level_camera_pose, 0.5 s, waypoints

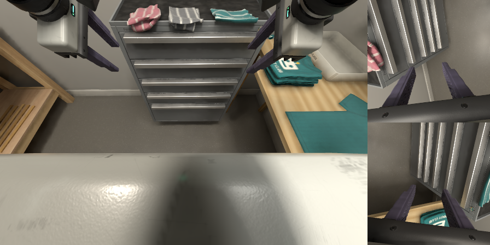R 201 225 332, 2 87 50, 4 -50 87, 59. L -206 224 340, 2 87 50, -4 50 -86, 61. Base. Head 0 62. Camera 1214, 0 88 47, 100 0 0
R550556333502587550504450587059 L448556335502587550496550414061 B500500500 E500500

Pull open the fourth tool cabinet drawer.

R550571333 L448572335502586552496552414061
